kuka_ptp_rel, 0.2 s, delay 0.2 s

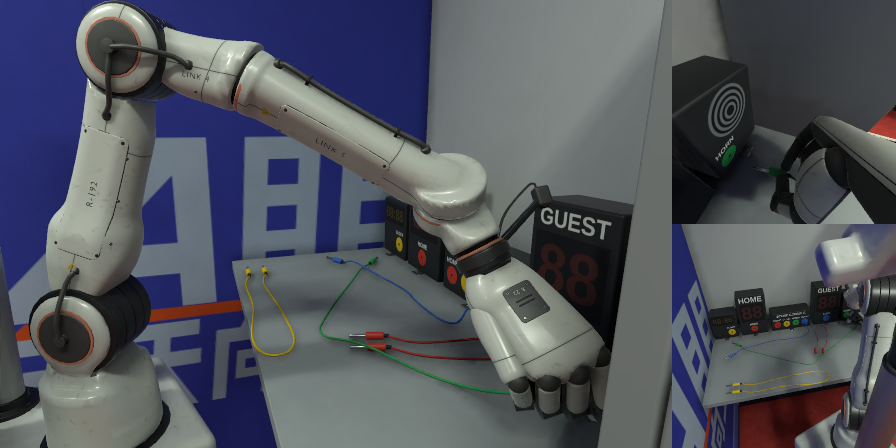R joints 40 9 110 -46 42 94, 504 -441 37, 44 -1 -90, -36 -92 -17, 0, tips 25 50 155, 26 78 156, 9 65 89, -15 61 79, -31 60 72. Torso joints 359. Base. Camera -2 -652 363, 58 79 -22, 80 -59 0

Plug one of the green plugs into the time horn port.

PTP_REL {A1 -0.07, A2 0.20, A3 -0.27, A4 -0.01, A5 0.11, A6 -0.02}
GRIP(0.3)
